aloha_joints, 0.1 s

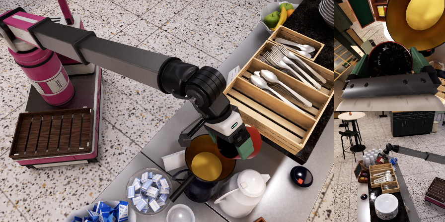R joints -44 111 345 368 1 -76 101, 862 884 369, 40 41 -82, -72 -41 -55, 91. Camera 1108 695 950, -53 5 -85, 10 99 0
[-0.760, 1.931, 0.345, 0.368, 0.022, -1.325, 1.765, 0.97]

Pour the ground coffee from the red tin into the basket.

[-0.758, 1.931, 0.344, 0.366, 0.035, -1.315, 1.767, 0.87]
